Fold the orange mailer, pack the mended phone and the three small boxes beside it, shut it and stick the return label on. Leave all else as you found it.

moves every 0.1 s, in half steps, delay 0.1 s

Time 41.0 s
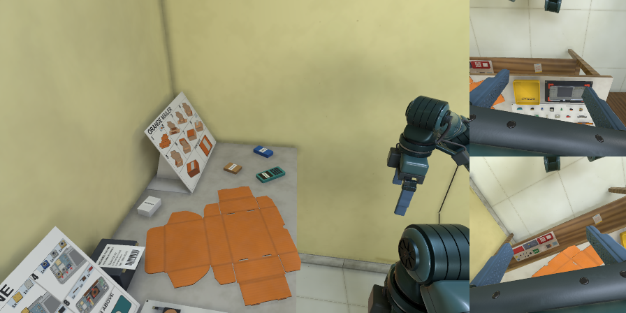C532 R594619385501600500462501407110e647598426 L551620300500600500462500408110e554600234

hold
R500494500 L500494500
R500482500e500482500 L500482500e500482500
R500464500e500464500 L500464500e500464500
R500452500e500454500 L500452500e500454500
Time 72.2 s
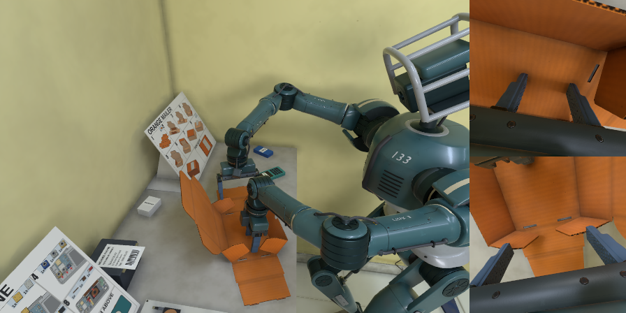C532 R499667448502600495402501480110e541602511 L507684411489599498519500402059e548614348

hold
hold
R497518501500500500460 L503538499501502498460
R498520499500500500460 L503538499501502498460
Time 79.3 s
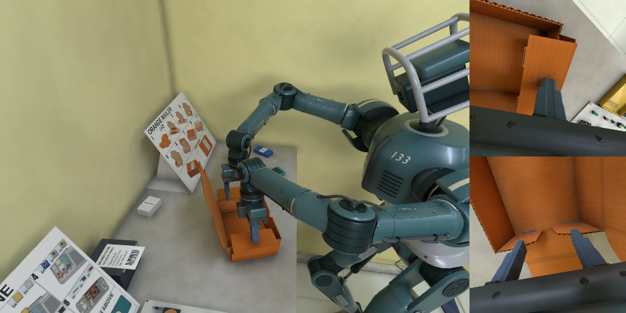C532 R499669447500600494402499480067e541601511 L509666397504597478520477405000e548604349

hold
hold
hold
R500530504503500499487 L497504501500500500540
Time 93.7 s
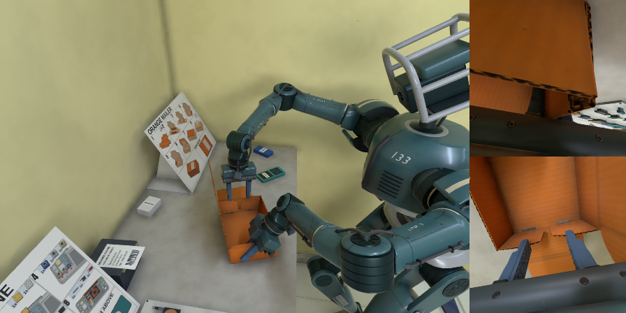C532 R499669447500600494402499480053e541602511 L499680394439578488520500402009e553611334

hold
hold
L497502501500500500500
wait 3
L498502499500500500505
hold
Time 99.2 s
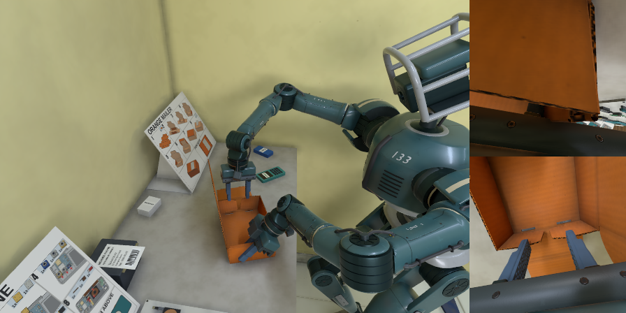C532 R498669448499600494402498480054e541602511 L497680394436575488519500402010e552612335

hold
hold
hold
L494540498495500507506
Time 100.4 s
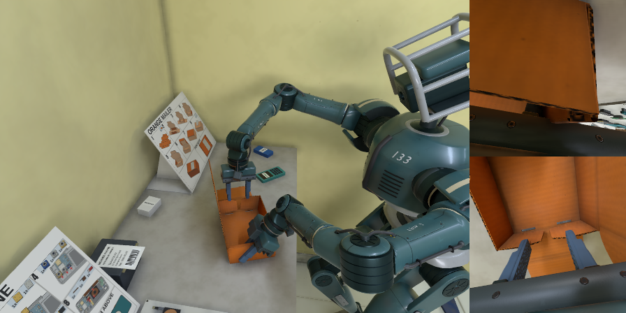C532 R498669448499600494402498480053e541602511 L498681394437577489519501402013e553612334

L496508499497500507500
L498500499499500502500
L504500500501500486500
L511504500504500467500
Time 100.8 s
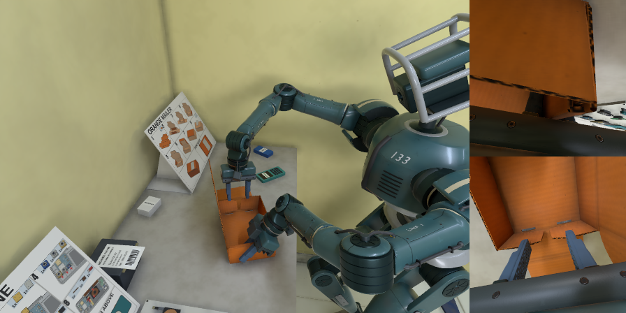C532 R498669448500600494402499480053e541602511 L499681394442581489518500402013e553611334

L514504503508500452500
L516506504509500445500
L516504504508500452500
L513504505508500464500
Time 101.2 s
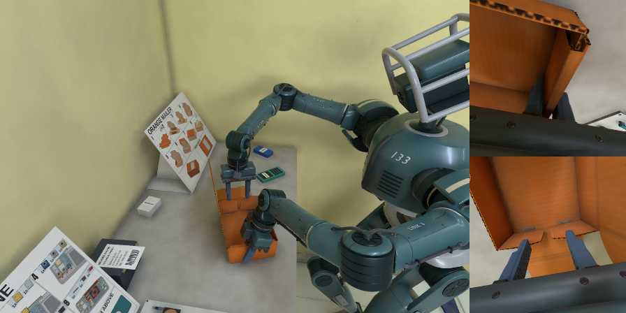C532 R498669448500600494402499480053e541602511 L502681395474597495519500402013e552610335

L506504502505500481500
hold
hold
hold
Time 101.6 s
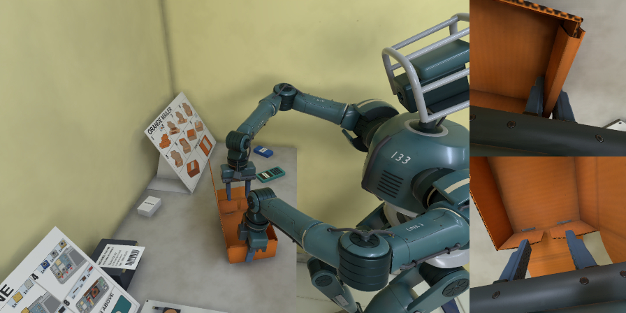C532 R498669448500600494402499480053e541602511 L503681395483598497518501402013e552611335

hold
hold
hold
L498502499
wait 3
L500502500500500500511
hold
hold
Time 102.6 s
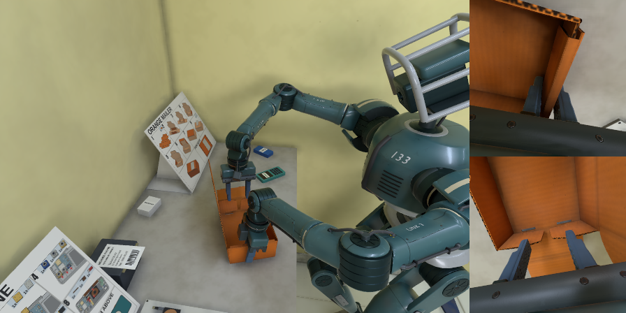C532 R498669448500600494402499480053e541602511 L503681395482598497519501402021e552611335

hold
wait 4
L496500500494500509500
L492496499489502522500
L488492497485502533500
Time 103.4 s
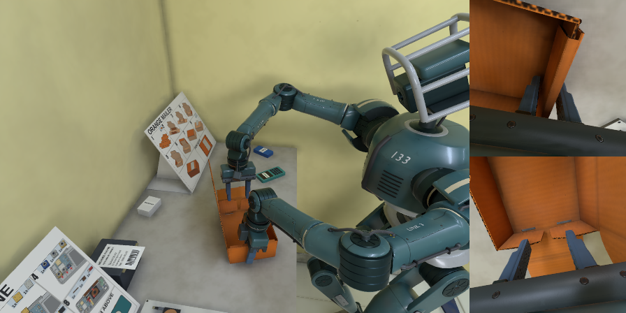C532 R498669448500600494402499480053e541602511 L503681395478597495518499402024e552610336

L485490494481502542500
L483492495482504545500
L482494497484504545500
L486496499488504536500
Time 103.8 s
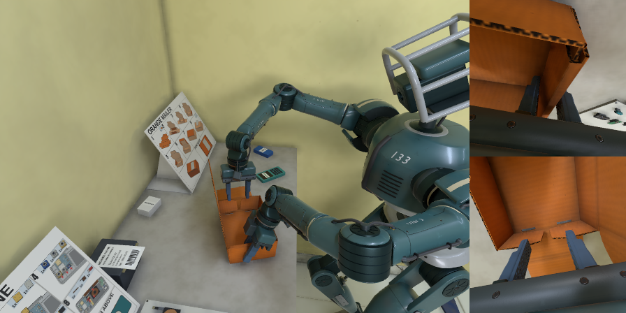C532 R498669448500600494402499480053e541602511 L500679394453587485518493402024e552607337

L489498500492504527500
L492500499495502513500
hold
hold
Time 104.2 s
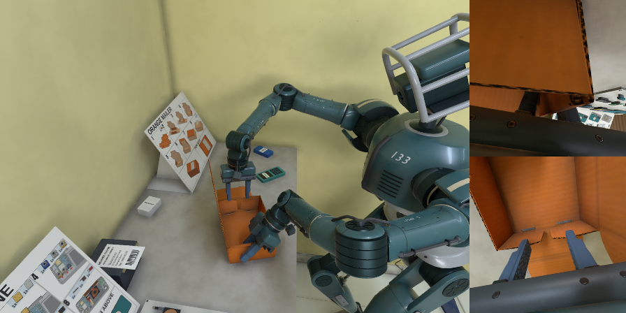C532 R498669448500600494402499480053e541602511 L498678394436574481517489402024e551607339

L498502499500500500500
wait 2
L498510499
L498518499
L500524500
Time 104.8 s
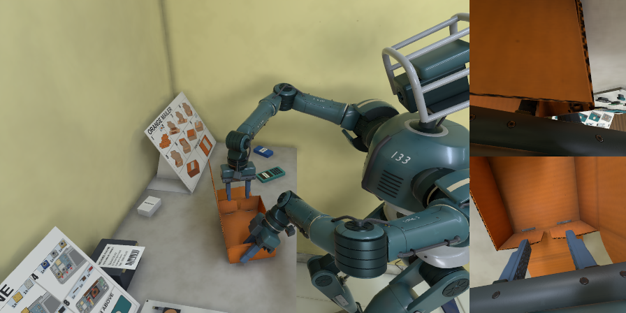C532 R498669448500600494402499480053e541602511 L498679393436574480517489402024e551608339

L500528500
L501536498
L499540497
L499540497
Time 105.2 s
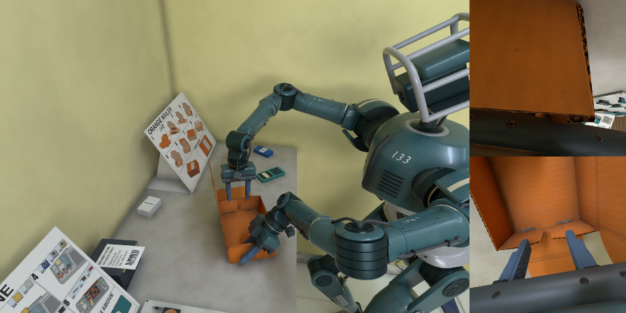C532 R498669448499600494402498480053e541602511 L498680394437575482517490402024e551609338

hold
hold
L498538495
L498542495
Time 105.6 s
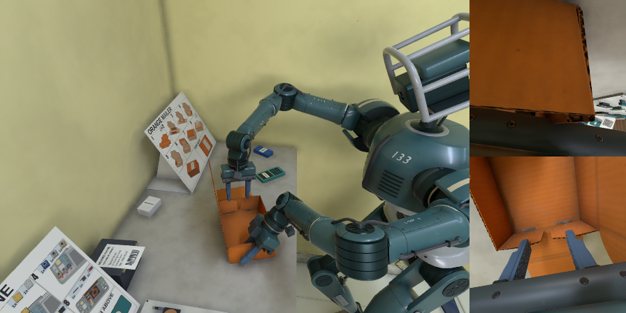C532 R498669448499600494402498480053e541602511 L498681394438576482517491402024e551609338

L498544495495498507500
L498546495
hold
L496546494
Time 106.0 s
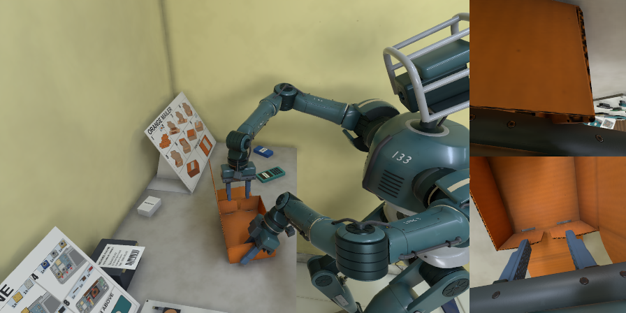C532 R498669448499600494402498480053e541602511 L499681394438577482517491402024e551609338

hold
L496546494
hold
hold
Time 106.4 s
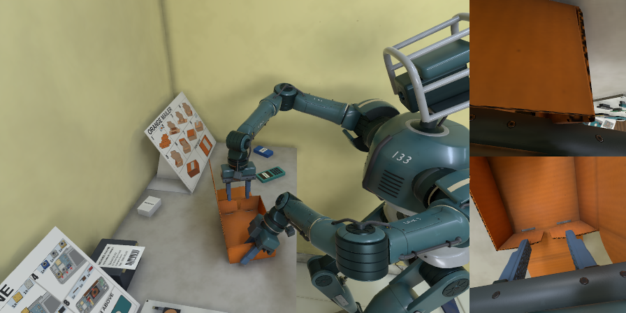C532 R498669448499600494402498480053e541602511 L499681394439577483517491402024e551609338

R499522502501500498460 L495532496494498509491
R499518502503500499460 L495518496
R499494508507500498460 L493506497496498511500
R500466517509494499460 L493498497500498511500
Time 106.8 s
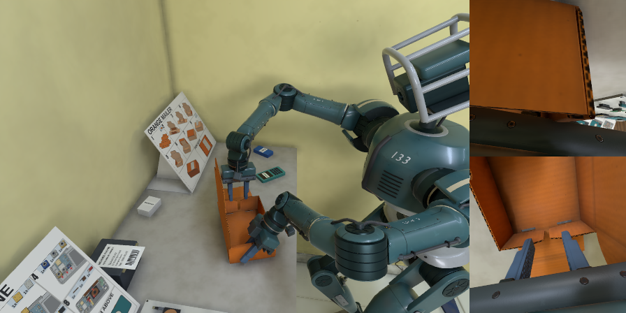C532 R499669448500600496402500480032e541602511 L499681394439577482517491402015e551609338

R496456533506474500468 L492496499510498508500
R495470550504450500500 L494498500516498504500
R495488556502438501500 L496500500512498503500
R495494556502436501500 L497502501
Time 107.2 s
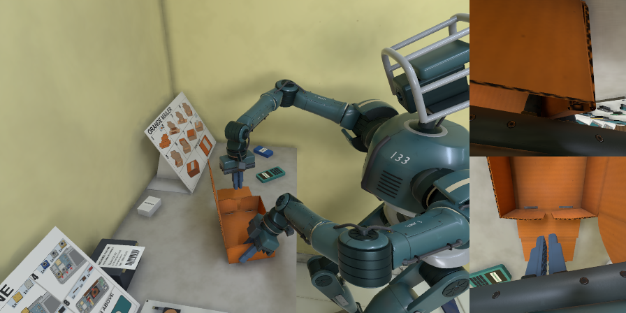C532 R498662457500600499413500451000e544600516 L497680394437577488518499402015e553609335

R496496559502436501500e520498536 L499508502
R497498557500436500500 L500516500500502500500
R494506554500436500500 L502522501
R490516552501436498500 L503528499
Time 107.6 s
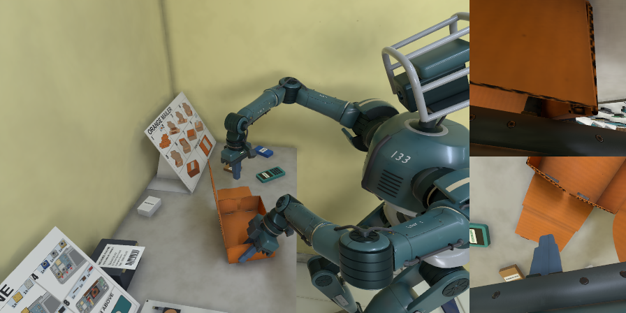C532 R497662469500600499445499417000e549600524 L497680394437577489518500402015e553610335

R485526550502436501500 L501528498
R484534547502436501500
R484542547501436498500
R482540545501438498500
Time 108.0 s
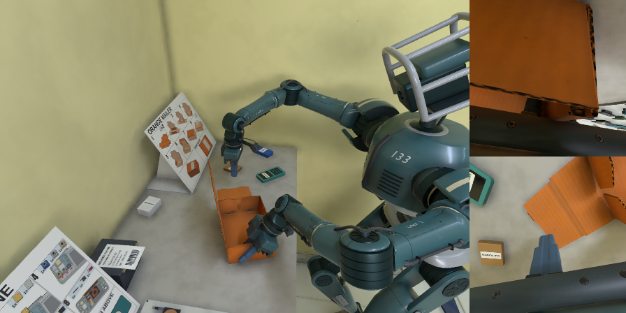C532 R494667478500600500483500401000e550604527 L497681394438578489518500402015e552610335

R485534537500448500500
R487526527500462500500
R492516514500478500500
hold
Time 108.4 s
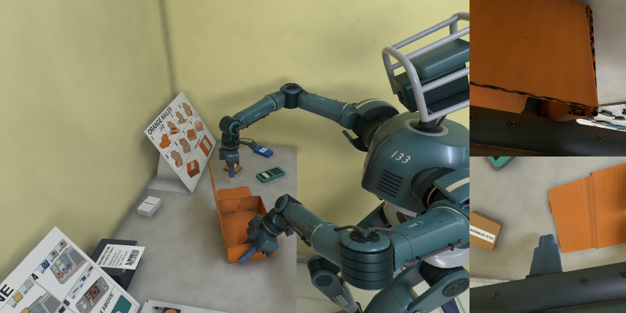C532 R492673486500600499518499402000e552608530 L498681394439578490517501402015e553610335

R498502499 L500524496
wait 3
R499502497
R500502496
hold
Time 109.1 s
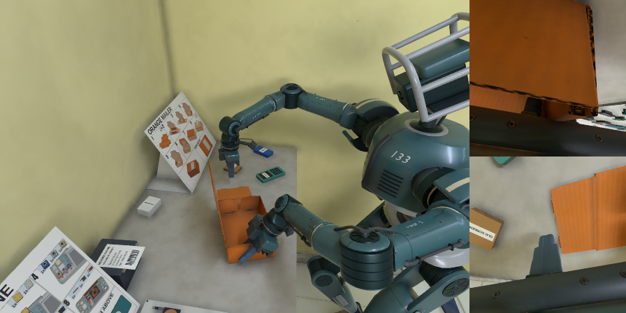C532 R492673486500600499518499402000e552608530 L498681394439578490517501402015e553610335

hold
hold
R499524502502502501500
R500546504e498510499
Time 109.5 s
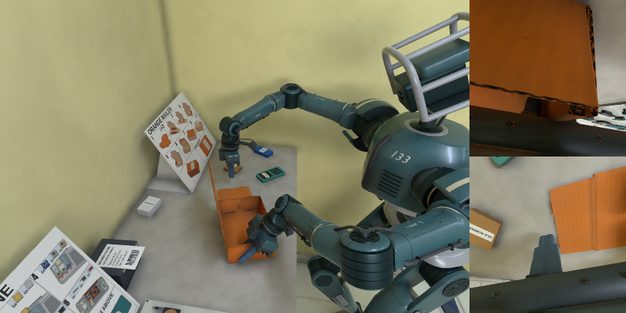C532 R492674485500600500518500402000e552608530 L498681394439578490517501402015e553610335

R500552506
R499544502
R499532497
R499520491
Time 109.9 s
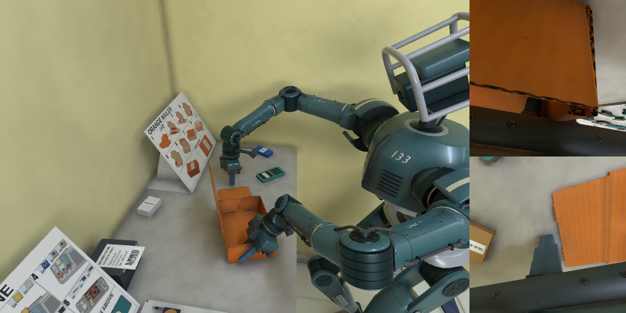C532 R492684486500600500518500402000e551611530 L498681394439578490517501402015e553610335

R500510485
R503506482
R501502487
R498500493
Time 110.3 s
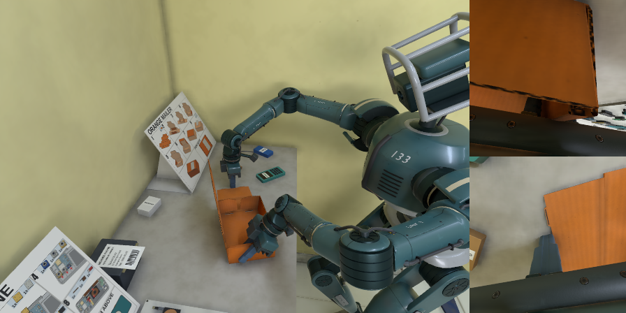C532 R493685483500600500517501402000e550612528 L498681394439578490517501402015e553610335

R498490493
R498478493
R500472489498500499500
R500468483494500500500
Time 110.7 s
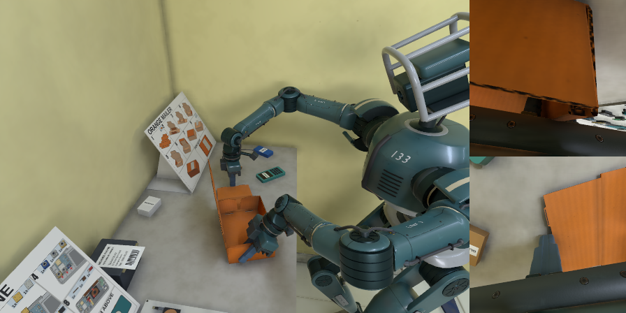C532 R493682483500600501517501401000e550611528 L498681394439578490517501402015e553610335

R501464475486500497500
R502464467478500496500
R505474459472500495500
R506486453469500496500
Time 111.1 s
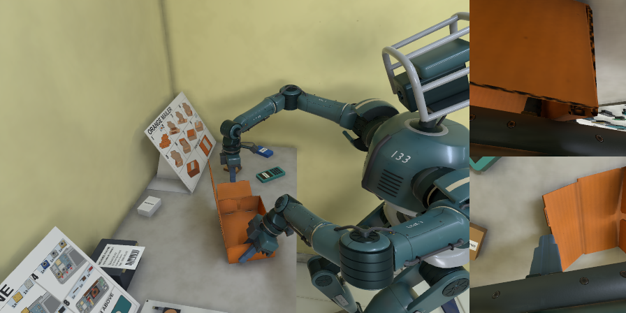C532 R493675479501600491517491402000e551609529 L498681394439578490517501402015e553610335

R506510453468500494500
R505528461470500495500
R503532471478500496500
R502528477488500497500
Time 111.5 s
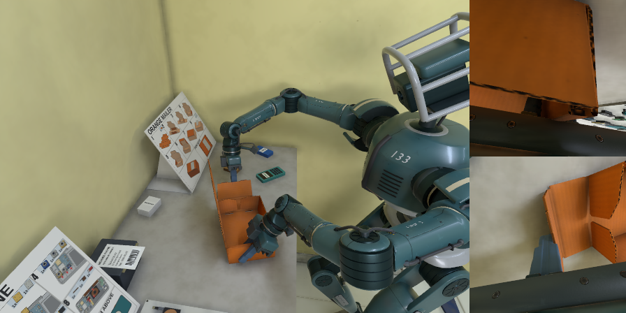C532 R495676471505595470516470406000e552613531 L498681394439578490517501402015e553610335

R502506479
R503492475500498500500e493486491
R504478469508498501500e489474485
R504468469514500501500
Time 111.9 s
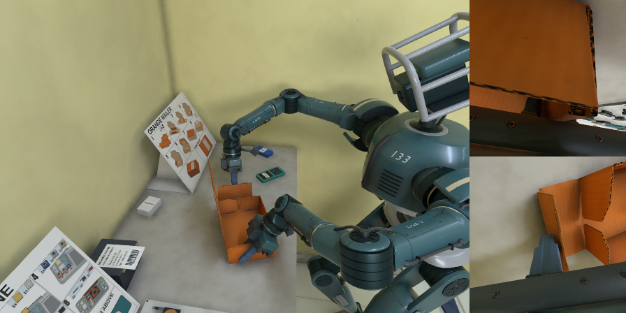C532 R496675467505595470516469406000e551612530 L498681394439578490517501402015e553610335

R504466463523500502500
R505468459530500505500
R505474455534500507500
R506480453535500505500
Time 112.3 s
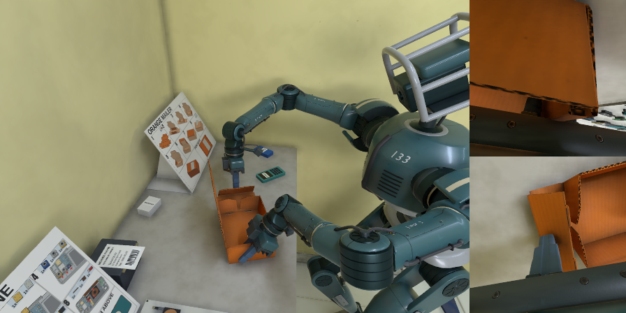C532 R497668459501599489517489402000e546605521 L498681394439578489517500402015e553610335

R506488451536500506500
R506494451538500507500
R505500455535500505500
R505504459528500505500
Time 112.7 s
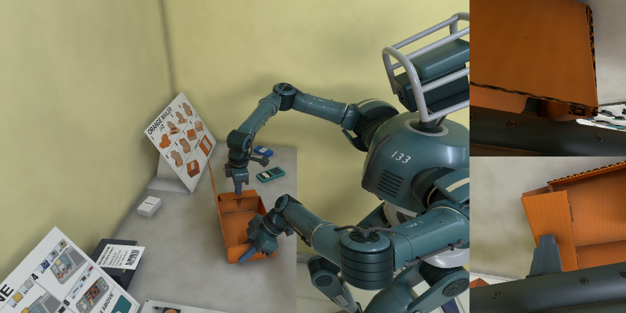C532 R499666449497599515517516403000e539600504 L498681394439578489517501402015e553610335

R501506475516500502500
R499504491
R497502501500500500500
hold
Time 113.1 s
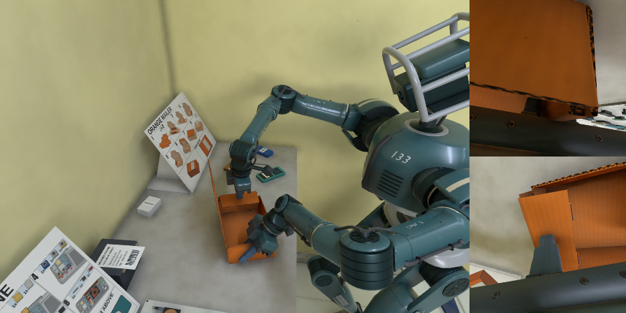C532 R499666446496597523516523404000e538599498 L498681394439578489518500402015e552610335

hold
R498504499500500500540
R498504499500500500540
R498504499500500500540
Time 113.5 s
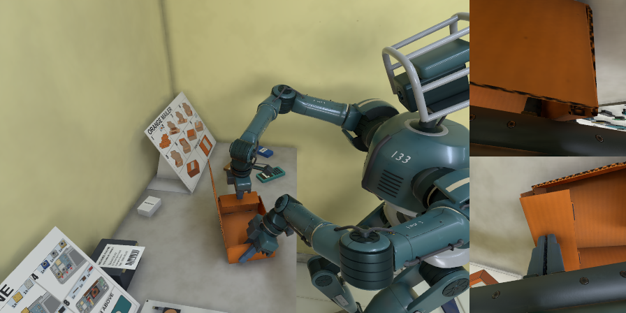C532 R499666446495597522516523404007e538599498 L498681394439578490517501402015e553610335

R498504499500500500539
hold
hold
hold
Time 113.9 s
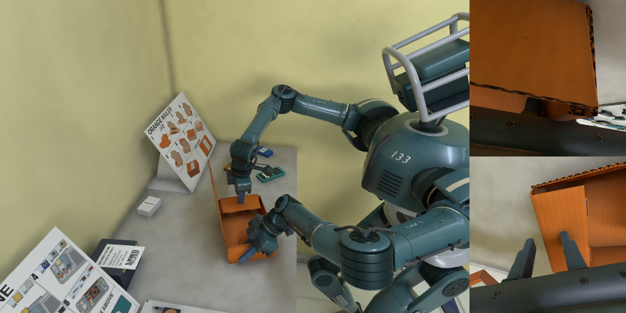C532 R499666446495597522516523404043e538599498 L498681394439578490517501402015e553610335

hold
hold
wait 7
R496510500486500499500
R493518502470498499500
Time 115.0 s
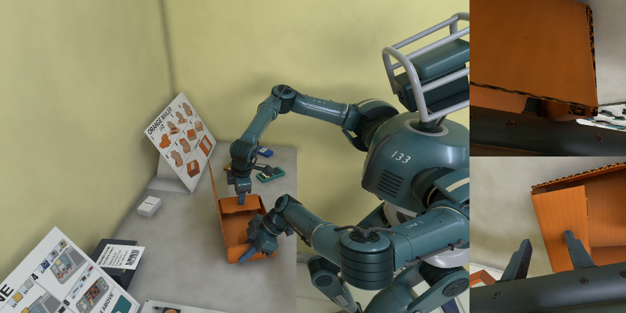C532 R499667446495598522517522404050e538599499 L498681394439578490517501402015e553610335

R488528504465498512500
R483534500470498527500
R477534493478498541500
R471532491486500551500
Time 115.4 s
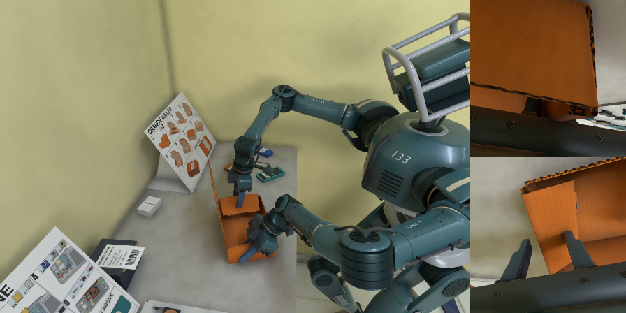C532 R496673446479598497517501401050e542604513 L498681394439578490517501402015e553610335

R468530494491500555500
R467528498491500555500e507514516
R472520500492500546500
R479512498494500536500
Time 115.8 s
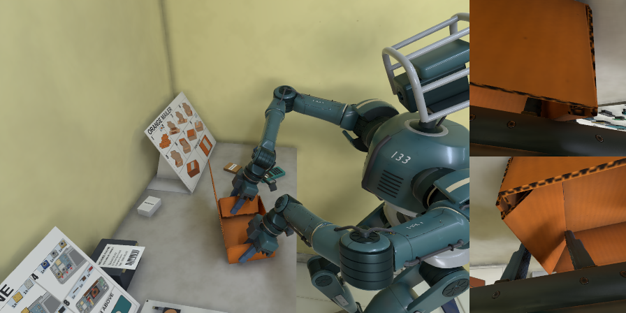C532 R491677445447585491517500401050e543606516 L498681394439578490517501402015e553610335

R487508499496500522500
hold
hold
hold
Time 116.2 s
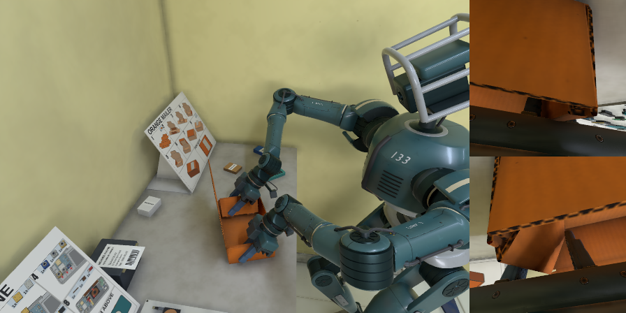C532 R490678444437576489517500402050e544609518 L498681394439578490517501402015e553610334

R495506507503502499460
R494508510504504500460
R494506509504502500462
R494504510
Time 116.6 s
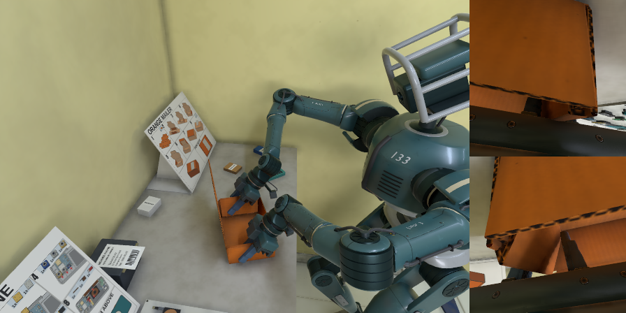C532 R490679444437577490517501401034e543609518 L498681394439578490517501402015e553610335

R493502512502502501500
hold
hold
hold
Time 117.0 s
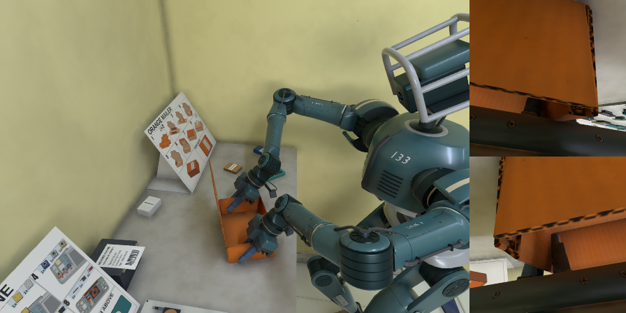C532 R489679446437577490517501401012e544609518 L498681395439578490517501402015e552610335

hold
R496502500502502501497
hold
hold
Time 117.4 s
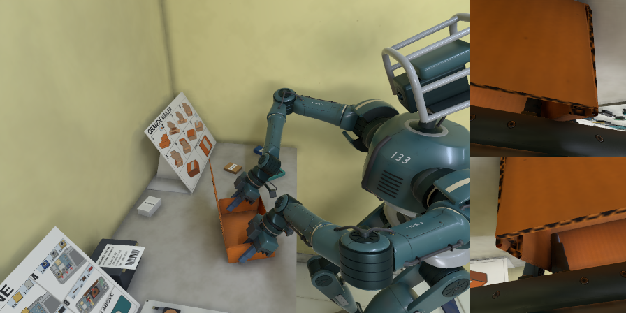C532 R489679446437577490516501401010e544609518 L498681394439578489518500402015e552610335

hold
R496504499502500501496
R496504499502500501508
R496508499502502501514
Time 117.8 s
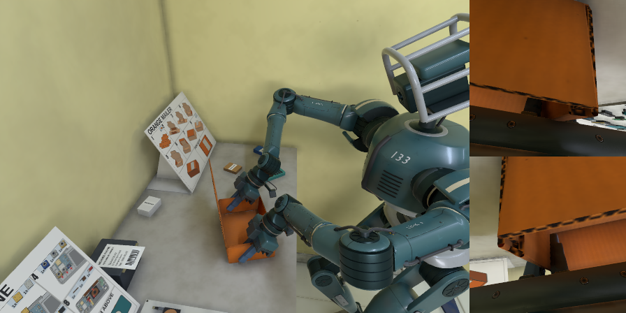C532 R489679446437577490517501401010e544609518 L498681394439578489518501402015e553610335

R498514499502502501497
R497520501502500501490
R497520501
R499526502501500498500
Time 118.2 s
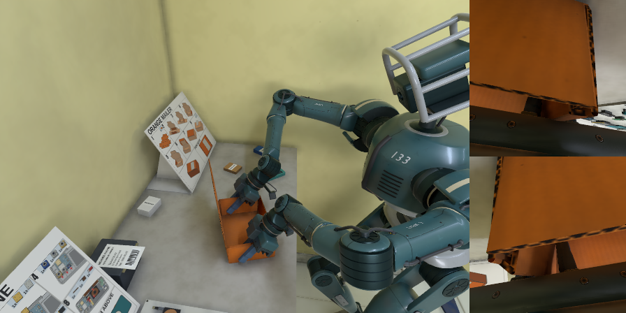C532 R489680446436576491516502401023e543610518 L498681394439578489518501402015e552610335

R498502499500500500500 L498502499500500500500
hold
L496502500
hold
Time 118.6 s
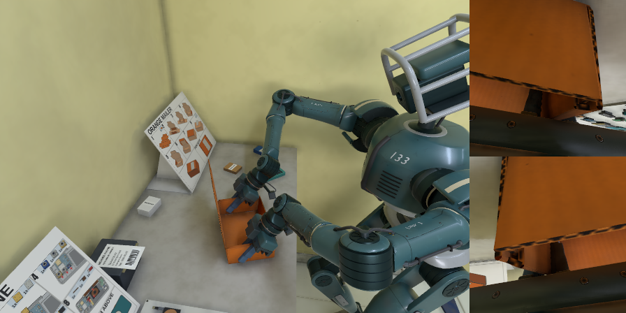C532 R489680446437577491516501401009e543610518 L497681394440579490518501402015e553610334

hold
R498508499 L500508500
R500514500 L500514500
R500522500 L500518500
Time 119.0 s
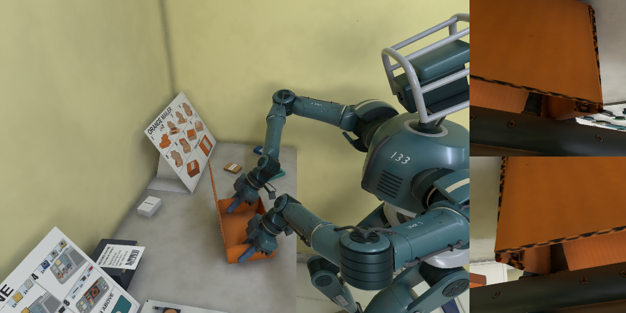C532 R489680446436577490516501401009e543610518 L497681394439578490518501402015e553610335

R499530502 L500522500
R499536502
R499540502
R499538502501500503500
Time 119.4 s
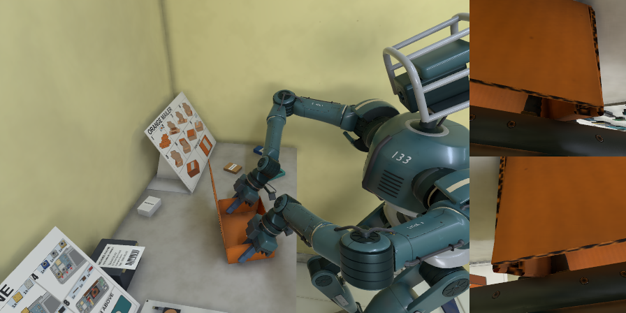C532 R489681446437577491516501401010e543611518 L497681394439579490518501402015e552610335

R499536502 L500520500
hold
hold
L499522497499500504494
